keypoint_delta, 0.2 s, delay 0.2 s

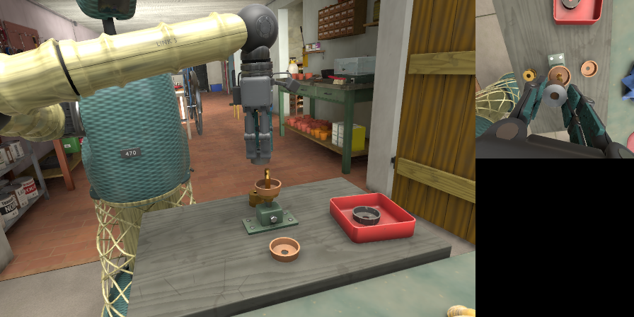R 34 176 578, -1 100 0, -20 0 -98, 39. Camera 362, -3 33 95, 100 8 0

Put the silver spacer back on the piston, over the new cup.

R512508491500501493502501505
